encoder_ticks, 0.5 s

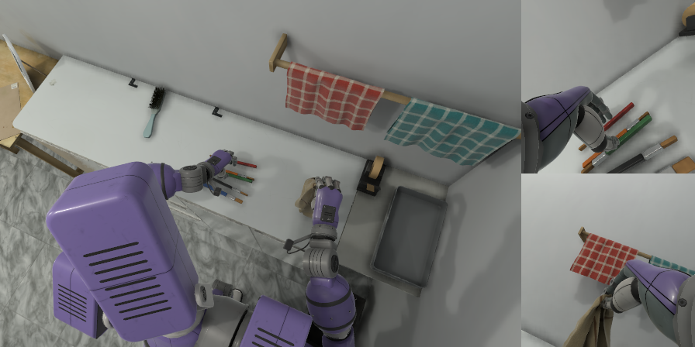R joints 13 34 -6 144 4 -44 41, 460 -155 1096, 72 29 -63, 66 -1 75, 0, tips 15 42 125, 22 51 126, 5 48 126, -13 47 121. L joints 62 56 -74 114 15 -54 71, 477 173 860, 12 -6 -99, -99 9 -12, 35, tips 15 -22 125, 21 -71 126, 4 -71 125, -12 -72 122. Torso joints 485. Base. Camera 144 -190 1965, 30 21 -93, 39 -92 -8
2192,2431,1975,3684,2092,1552,2515,0,15,42,125,22,51,126,5,48,126,-13,47,121,2748,2681,1201,3346,2223,1432,2859,35,15,-22,125,21,-71,126,4,-71,125,-12,-72,122,485,0,0,2048

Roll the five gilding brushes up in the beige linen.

2193,2431,1974,3684,2092,1551,2515,0,18,64,115,20,37,120,5,40,122,-13,47,121,2699,2717,1239,3456,2090,1524,2894,35,15,-22,124,21,-71,125,4,-71,125,-12,-72,121,485,0,0,2048
